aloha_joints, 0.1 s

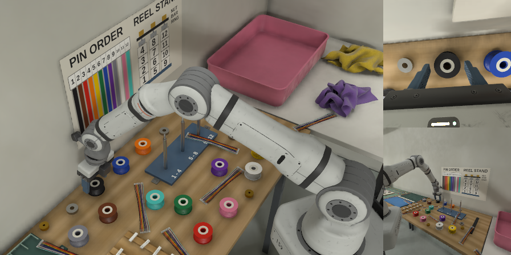R joints 44 61 74 -4 33 13, 556 -497 823, 12 -17 -98, -81 -58 0, 70. Torso joints 549. Base. Camera 627 495 1896, -27 -70 -66, -93 36 1
[0.775, 1.072, 1.288, -0.067, 0.577, 0.224, 0.64, 0.549, 0.000, 0.000, 0.000]

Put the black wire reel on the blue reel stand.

[0.775, 1.094, 1.282, -0.068, 0.558, 0.225, 0.64, 0.549, 0.000, 0.000, 0.000]
